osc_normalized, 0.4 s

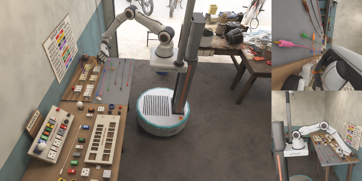R 700 9 51, 62 55 -56, -64 77 4, 0, tips 20 54 154, 26 81 159, 9 64 89, -14 61 80, -31 59 73. Base. Camera 200 1439 1132, 6 -70 -71, -100 -8 0

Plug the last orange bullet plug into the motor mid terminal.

[-0.354, -0.223, 0.246, -0.053, 0.058, 0.002, 0.87, 0.015, -0.041, 0.006, -0.007, 0.050, -0.006, 0.000, -0.008, 0.054, 0.001, -0.020, 0.047, -0.002, -0.013, 0.043, 0.000, 0.000, 0.000]
